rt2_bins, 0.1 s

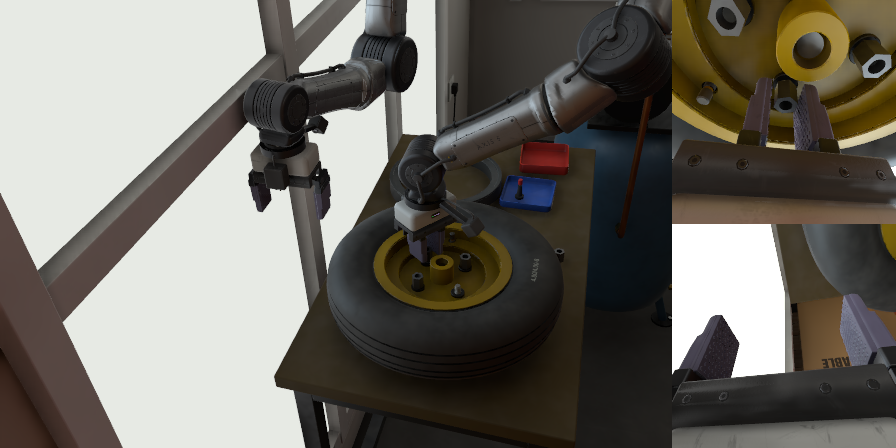R 420 -315 252, 0 0 -100, 0 100 0, 94. L 320 -121 115, 0 0 -100, 78 -62 0, 24. Camera 1198 94 837, -74 -32 -59, -33 94 -10

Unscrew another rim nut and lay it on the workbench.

0 128 128 128 128 128 128 0 128 129 128 128 128 82 191
